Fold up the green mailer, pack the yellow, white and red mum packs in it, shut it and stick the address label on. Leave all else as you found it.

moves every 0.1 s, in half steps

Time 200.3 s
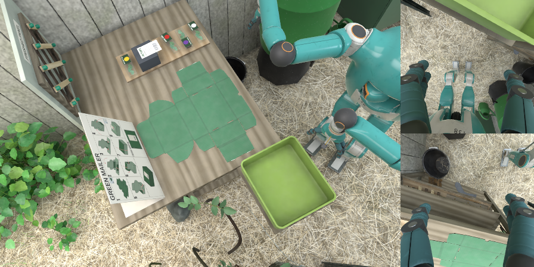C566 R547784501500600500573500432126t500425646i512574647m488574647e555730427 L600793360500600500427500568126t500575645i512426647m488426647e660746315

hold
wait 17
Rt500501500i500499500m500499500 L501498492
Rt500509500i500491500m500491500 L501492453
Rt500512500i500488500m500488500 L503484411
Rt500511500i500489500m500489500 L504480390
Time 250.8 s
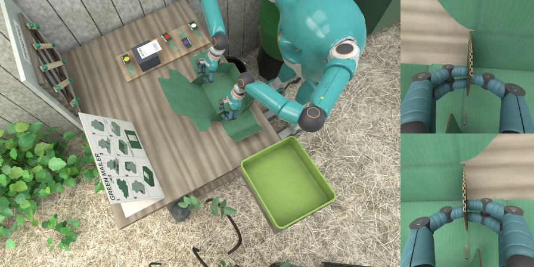C566 R471805456458588480459501591000t500490628i512506629m488506630e486732538 L497805404457588481458500591000t500510628i512494629m488494630e575743363

R520532509t500504499i500495499m500495498 L517532508t500496499i500505498m500505498
R515532508 L513532504
R509530507m500496498 L508530503m500504498
R507526505t500503500 L506526501t500497499
R503522504i500496499 L504522501i500505498
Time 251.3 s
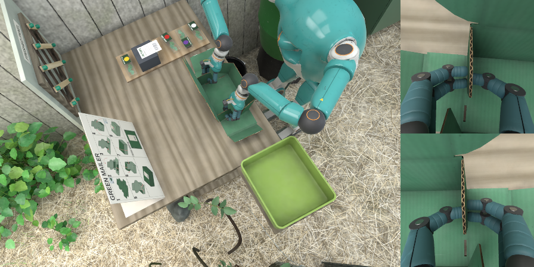C566 R475810458458589480459501591000t500490628i512506629m488505630e486734538 L500810406458589481458500591000t500510628i512494629m488495630e575746363

R500520502 L502520500t500497500i500504499
hold
R498510500 L498510498
Ri500497499
Lm500503498
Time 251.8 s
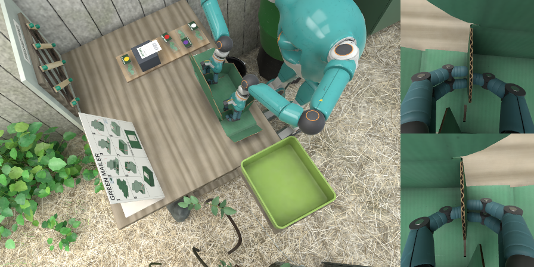C566 R476812458458589480459501591000t500490629i512506629m488505630e486735538 L501812406458589481458500591000t500510629i512494629m488495630e575747362

L498506498
Rt500505498i500496498m500495497 Lt500498499i500503499m500503499
R498510500t500509495i500492496m500492495 L500510498t500499500i500501500m500501500
R500512502t500513492i500489494m500488492 L500512500t500501500i500499500m500499500
Lt500502500i500498500m500498500
R498508500 L502498498501500496500t500501500i500499500m500500499
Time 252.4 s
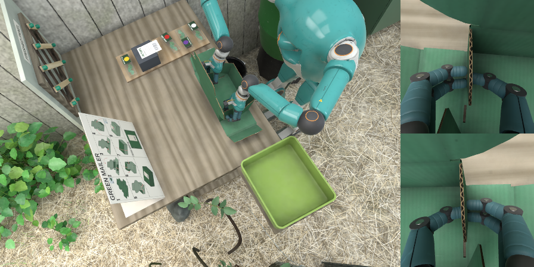C566 R476813458458589480459501591000t500490629i512506629m488505630e486735538 L501813406459589481459500591002t500512629i512493630m488493631e575748362

L514452500508502487500t500501500i500499500m500499500
L527406504517506477500t500503500i500497500m500496500
L532402499521518481500t500512500i500487500m500484500
L533428489525530488500t500520502i500480501m500476500
L531452479526542498500t500521507i500472510m500472509
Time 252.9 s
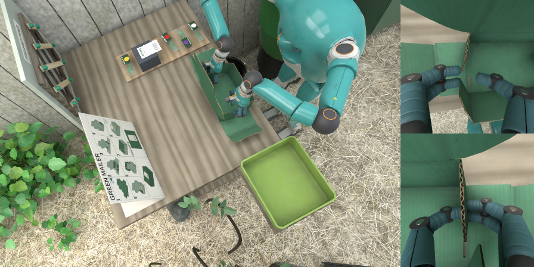C566 R476812458458589480459501591000t500490629i512506629m488505630e486735538 L509793406469595503474488596030t500526630i512479630m488477631e584738359

L530468473525548506500t500522514i500474516m500475515
L530478471524552513500t500515514m500484514
L526484472523552517500
L522490474518552524500m500498503e569504486
L521500479510550529500t500501501i500499501e565510488
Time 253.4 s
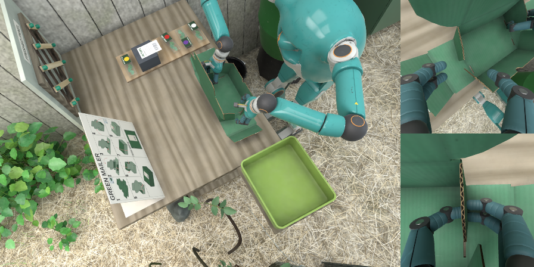C566 R476812458458589480459501591000t500490629i512506629m488505630e486735538 L516787399464586537524470592071t500544646i512457646m488456646e606740352

L517508481508548537500e563518491
L514516484504548544500e560520493
L512518484501546546500e552518496
L512522486501546546500e542520498
L510520486501546548500
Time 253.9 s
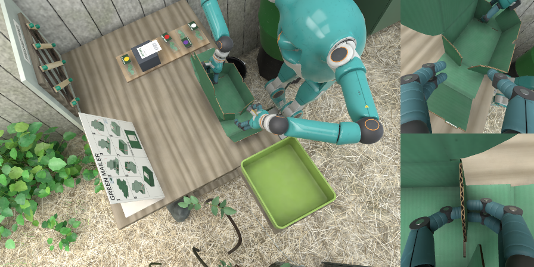C566 R476812458458589480459501591000t500490629i512506629m488505630e486735538 L520791396453566558570487571072t500545645i512456646m488456647e621745350

L510520486501544546500
L507516491500528528500
L502504498499510510500
Rm500487491 L498500500500502502500
hold
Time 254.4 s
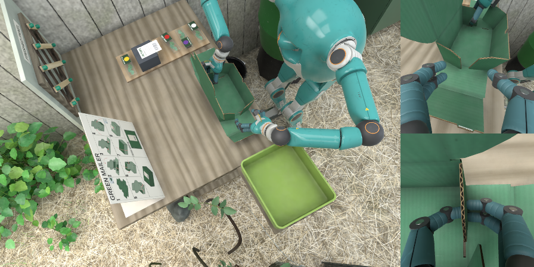C566 R476812458458589480459501591000t500490629i512506629m488505630e486735538 L521793394452557567581500558072t500545645i512456646m488456647e623750350

hold
Lt500501500
Lt500510500i500491500m500491500
Lt500530497i500472498m500471497
L500500500t500546488i500453489m500455490
Lt500545483i500452484m500455485
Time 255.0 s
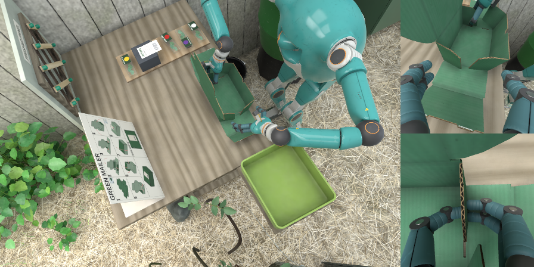C566 R476812458458589480459501591000t500490629i512506629m488505630e486735538 L521793394452557567581500558126t500578641i512423643m488424643e623750350

Lt500531483i500469485m500469485
Lt500516488i500483488m500481488
Lt500508494i500493494
Lt500506494
Ri500490495m500487490 Lt500503497
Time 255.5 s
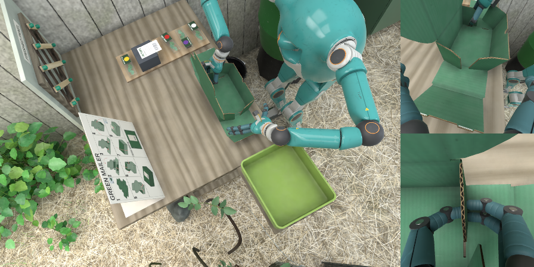C566 R476812458458589480459501591000t500490629i512506629m488505630e486735538 L521793394452557567581500558126t500601626i512399629m488398629e623750350

Rt500515491i500488494m500485489 L497506505502500502500
Rt500516489i500487493m500484487 L488528526511502508500
Rt500517489 L477550548520502513500
Ri500486493 L474552554518500512500e480576503
L473540550509500507500
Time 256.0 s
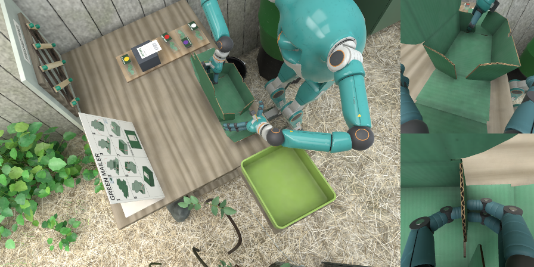C566 R476813458458589480459501591000t500491629i512506629m488505630e486735538 L516802404449545573582500558126t500602626i512398629m488398629e620761350

L474528540505500503500
L472516528
L472512516500504500500
L473506508500512500500
L476504514500522500500
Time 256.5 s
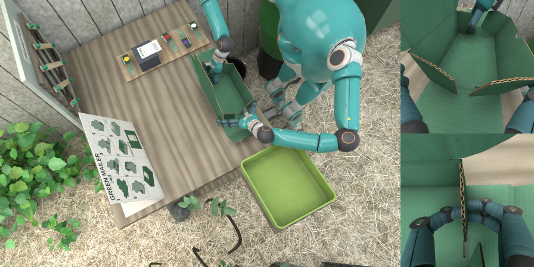C566 R476812458458589480459501591000t500491629i512506629m488505630e486735538 L509806410453544577585500552126t500602625i512398629m488398629e611769352

L481502523500526500500i500505503m500505503
L488502516500518500500i500513508m500513508
Li500513508m500513508
Lt500495504i500502502m500502502
L500500500t500494505i500497499
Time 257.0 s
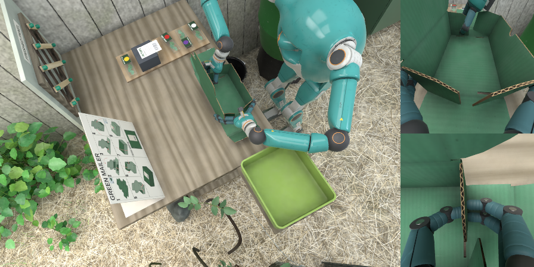C566 R476812458458589480459501591000t500491629i512506629m488505630e486735538 L507806413462543581591500543126t500601626i512405634m488408635e604772354

Lt500491507i500499500m500499500
Lt500494505i500504502
Lt500497502i500506503m500503501e498510502
L498502498
L498502498t500499501m500501500
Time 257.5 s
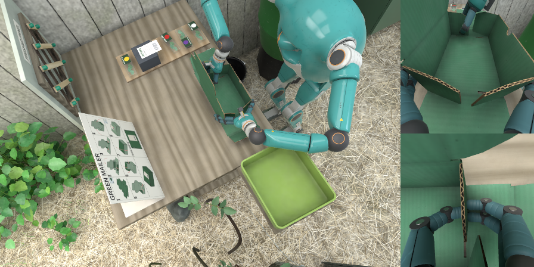C566 R476813458458589480459501591000t500491629i512506629m488505630e486735538 L507806413462543582591500542126t500597630i512408635m488409636e604773354

Lt500496503i500504502m500503501
Rm500483486
hold
Lt500498502
hold
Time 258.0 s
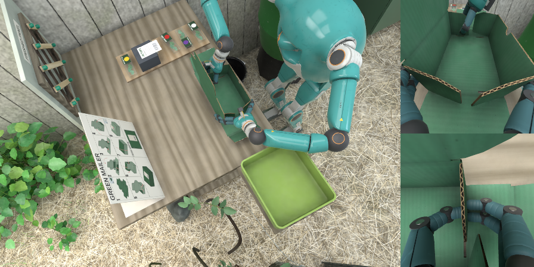C566 R476813458458589480459501591000t500491629i512506629m488505630e486735538 L507806413462544582591500542126t500595631i512410635m488412637e604773354

R500500500500500500500 Li500503502
hold
hold
Li500504502
R500500500500500500500
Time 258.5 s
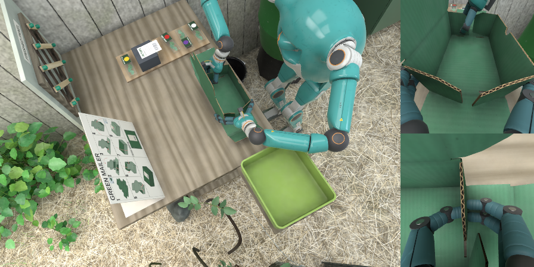C566 R476812458458588480459501591000t500491629i512505630m488505630e486735538 L507806413462543581591500542126t500595632i512411636m488412637e604773354

hold
Li500503502m500501501
hold
Rt500516489i500487492m500484487
Rt500508495i500493496m500491494 L500502500498502500500
Rt500499500i500499500m500499500
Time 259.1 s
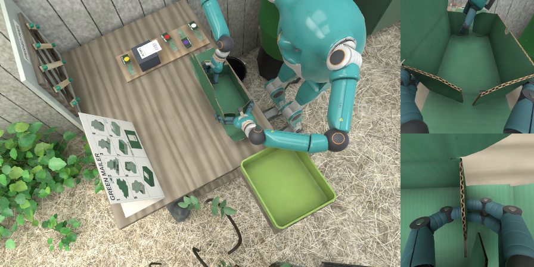C566 R476812458457588480459501591000t500490629i512505630m488505630e486735538 L507806412462544581591501542126t500595632i512411636m488413638e604773354

Rt500498500i500501500m500502500 Lt500498501i500504502
Rt500497500i500503500m500503500 L500500502i500504503
Rt500497500i500504500m500504500
Rt500492500i500511500m500511500 Li500504503
Rt500490501i500515500m500513500 Li500505503
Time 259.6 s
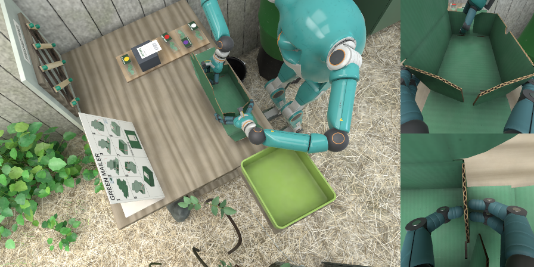C566 R476812458458588480459501591011t500484629i512512630m488512631e486735538 L507806413462544581591501542126t500594632i512412637m488413638e604773354

Ri500511501
Rt500496500
Ri500502500 Lt500498501
hold
Rt500501500i500499500m500499500
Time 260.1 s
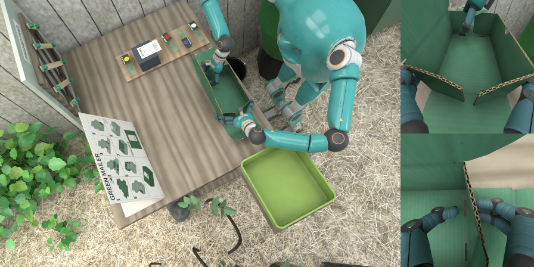C566 R476812458458588480459501591026t500478629i512521630m488521631e486735538 L507806413462544581591501542126t500593632i512413638m488413638e603773354

R505476503504500489500t500493500i500507500m500508500 Lt500499501
R513440508509500476500t500490501i500509500m500510500 Lm500501500
R515424520508500473500i500509500m500509500 Lt500498502i500504502m500502501
R509430535506500469500 Li500505502
R494450555501500467500t500498500 Lt500497502m500502501
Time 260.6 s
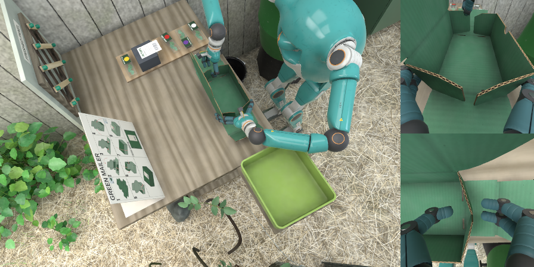C566 R479797464479596485460506591044t500469630i512530631m488530631e488728545 L507806413462544581591500542126t500593633i512414638m488414638e603773354

R479470576497498468500t500498500i500499500m500499500 Lt500496503i500505503m500503502
R472488583492498471500t500502499i500495500m500495500 L498500500500500500500i500505503m500503502
R472498581486498474500t500503499e528510591 Lt500495503i500506503m500503502
R476506568481498479500i500495500m500495500e530510582 Lt500494504i500507504m500504502
R482510555475500481500t500504500i500499500m500499500 L500502500t500493504i500508504m500504502
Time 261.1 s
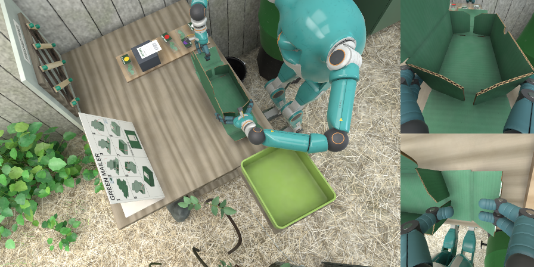C566 R473795485503596472462527588037t500470629i512525631m488525631e494730569 L507805413462544581591500542126t500591634i512416639m488418641e603773354

R485510547470502486500t500505499i500497499m500497499 L500502500t500493504m500505502
R486516542466502489500t500504500i500499500m500499500 Lt500493504m500507503
R487516538466502491500t500503499i500496499m500496499 Lt500493504i500506503m500508503
R487516538466502491500t500506498i500493498m500493498 Lt500493504m500508504
R490510528475502494500t500501500i500499500m500498500 Lt500492505i500505503m500509504
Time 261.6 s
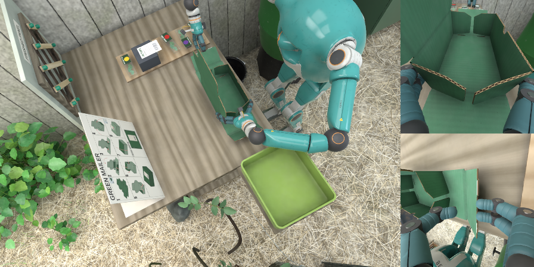C566 R470799496511582444468556576026t500477628i512520629m488520629e504734587 L507806413462544581591501542126t500589635i512420641m488421642e603773354

R494504513488502498500i500502501m500502501 Lm500511505
Lt500491505i500506503m500513505
Ri500503501 Lt500489506i500508504m500515506
Rt500501500i500499500m500499500 Lt500488506m500516505
R508518499495500497500t500506500i500490500m500492500 Li500507503m500517506
R518546499489502496500m500490500 Lt500491505i500505502m500516505
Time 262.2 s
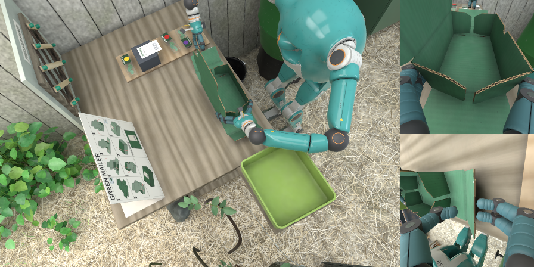C566 R470800496511580440469560574027t500477629i512521631m488521631e506735589 L507805412462544581591501542126t500589636i512420642m488422643e604773354

R521554491489502496500i500495500m500495500 Li500503501m500515505
R519542479i500496500m500495500 Lt500492505i500502501m500514505
R511524480498500500500t500502501 Lt500493504i500501500m500510504
R505510491t500502500 Lm500511504
R502502498t500504500 Lt500494504i500499500m500508503
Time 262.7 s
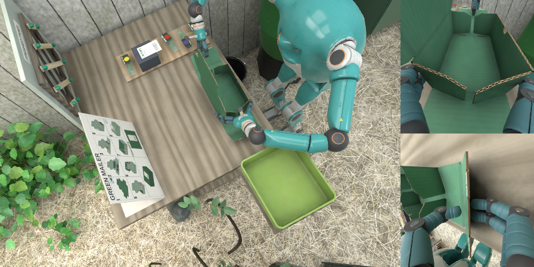C566 R474809493512576436470564571014t500482630i512513631m488513631e504739588 L507805412462544581591501542126t500590635i512420642m488422643e603773354

Rt500501499i500498499m500498499 Lt500493504i500500501m500510504
Rt500506496i500494497m500494497 Lt500492505i500502501m500513505
Rt500504500i500495500m500495500 Li500502501m500512505
Rt500504501i500496501m500496501 Lm500511504
Rt500503502i500497501m500497501 Lt500493504i500501500m500510504
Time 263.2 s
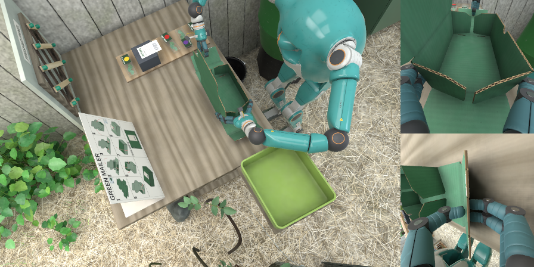C566 R474809493512576436470564571003t500488629i512508631m488508631e504739588 L507805412462544581591501542126t500590636i512419642m488421643e603773354

Rt500503501i500496500m500496500 Lt500494503i500499499m500508503
Rt500504500i500499500 Li500498499m500507502
Rt500505497i500496498m500496498 Lt500495503m500506502
Rt500511491i500490493m500491493 Lt500493504i500506503m500508503
Rt500517486i500485489m500485489 Lt500491505i500510505m500512505
hold
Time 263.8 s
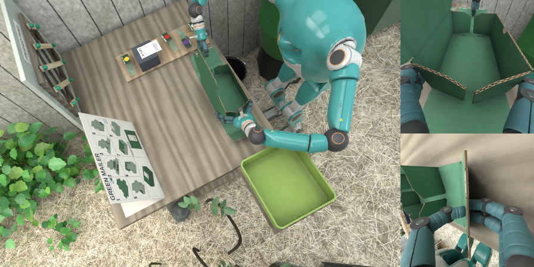C566 R474809492512576436470564571000t500491629i512506630m488506630e504739588 L507806413462544581591501542126t500589636i512420642m488421643e603773354

R502496498508500503500t500517487i500485491m500485491 L500502502t500496502i500503501m500506502
R505492491524498509500 L503502506t500501500i500497499m500499500
R506488485532498513500 L503502506t500502498i500496497m500497498
R508488483535500517500e476480459 L503502508t500503498i500495497m500497498
R508490483537500517500e473476453 L501502508t500503497i500497497m500497497
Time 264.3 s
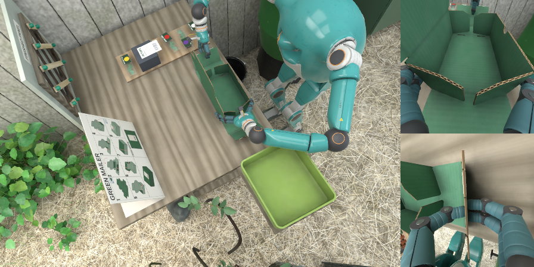C566 R475807490504590456465542584000t500491629i512506630m488506630e501735583 L508806414462544581591500542126t500593633i512413638m488417640e604773354

R506492483535498515500 L501500508500502500500i500499499
R506492483535498515500
R506492483535500515500 L501500504
R507490481535500517500 L501500504i500503502
R507490481535500517500 Lt500499501i500504503
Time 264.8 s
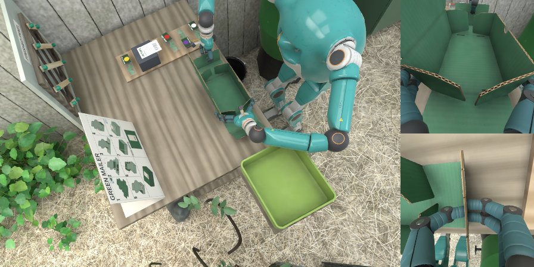C566 R476805486490599488461508592000t500491629i512506630m488506630e493731567 L508806415462544581591500542126t500595631i512410636m488416639e604773354

R507492481535500515500 Lt500501500i500501500m500496498
R507492481535500515500 Lt500497502i500503502m500499500
R507492479535500515500
R507492479535500515500 Lt500497502
R509490478535500515500e494482406 Li500505503
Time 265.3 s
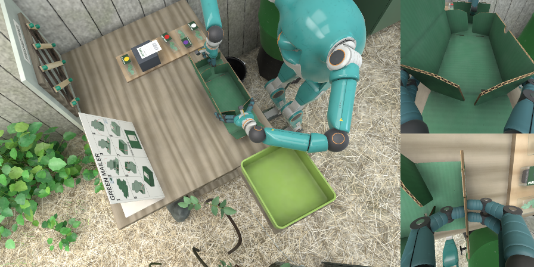C566 R478802482477595520463473589000t500491629i512506630m488506630e488728545 L508806415463544582591500542126t500594632i512409635m488414638e604773354

R509488478535500515500
R511484476532500513500
R512482474530498512500 Lt500499501i500504502m500499500
R512482472522498509500 Li500503502
R514482470511500504500
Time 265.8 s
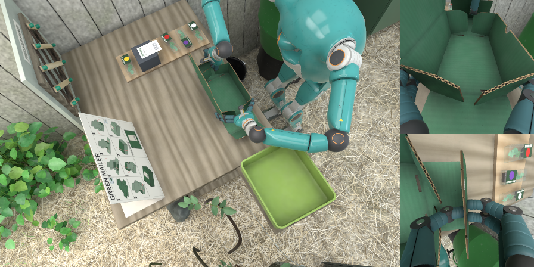C566 R480797477467584543467447578000t500491629i512506630m488506630e489725522 L508806414463544582591500542126t500596631i512409635m488413638e604773354

R514482470 Lt500497502i500505503m500501501
R515480467e511486468 Li500506504
R517482463e519474463
R516484461t500518485m500484490e521474465 L500502502m500501500
R518486459e517484465
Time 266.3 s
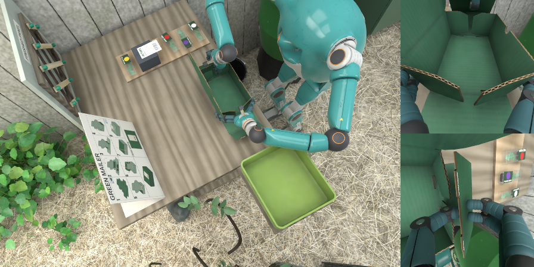C566 R484792468466583544467446577000t500490630i512506631m488507630e494719513 L508806414463544582591500542126t500595631i512409635m488413638e604773354

R516492459 L500502500
R518490459498500498500 Li500506504
R518494459 L500500500
R513500468
Rt500520482
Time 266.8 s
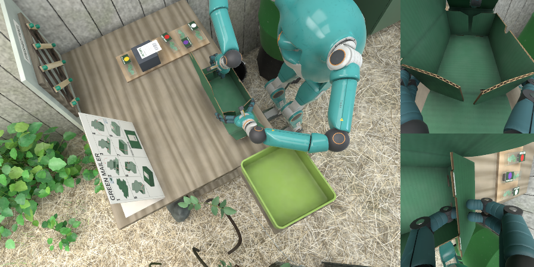C566 R488789460466583544467445577000t500490631i512506630m488507630e497719504 L508806414462544582591500542126t500594632i512410636m488413638e604773354

R501506496 Lm500501501
Li500505503
hold
hold
R500500500500500500500
hold
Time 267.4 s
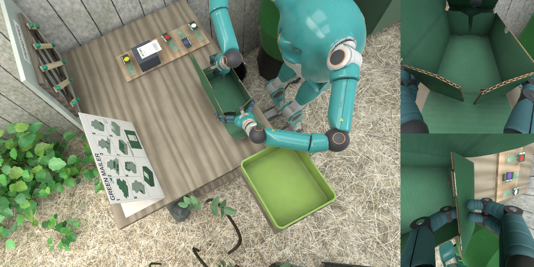C566 R488788460466583545467445577000t500490631i512506630m488507630e497719504 L508806414462544582591500542126t500594632i512410636m488414639e604773354

hold
Lm500502501
Rt500516487i500488493m500487493
Rt500507496i500495498m500495498
Rt500499500i500501500m500501500 Li500506504
Rt500498500i500502500m500502500
Rt500497499i500503500m500503500 Li500505503
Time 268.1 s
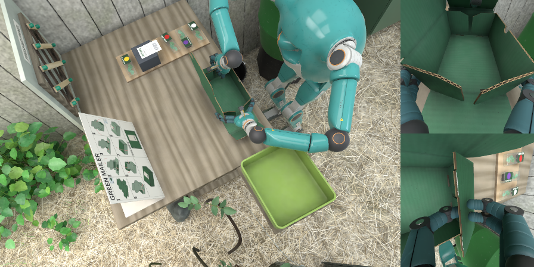C566 R488788460466583545467445577002t500489631i512508631m488509631e498719504 L508806414462544582591500542126t500594632i512411637m488415639e604773354

Rt500496499i500504500m500504500 Lt500498502
Rt500490500i500513500m500511500 Lt500497502
Rt500489500i500516499m500515499
Rt500492500i500512499m500514499 Lt500497502m500501501
Ri500505500m500510499
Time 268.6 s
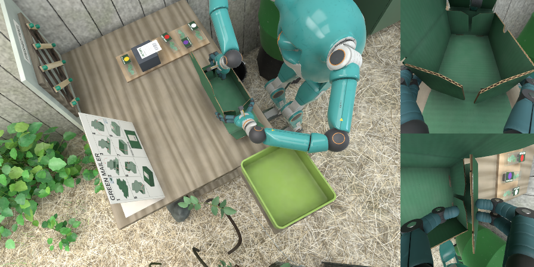C566 R488788460466583544467446577028t500478630i512522630m488523630e497719504 L508806414463544582591500541126t500593633i512413638m488416640e604773354

Rt500499499i500499500m500504499 Lt500497502i500504502m500502501
Rm500498500 Lt500496503i500505503m500503501
R498498502498500498500m500495501 Lt500495503i500506503
R491474520476500489500i500498500 Lt500495503i500506503m500503501
R482446539453500481500i500498500 Lt500494504i500506503m500504502
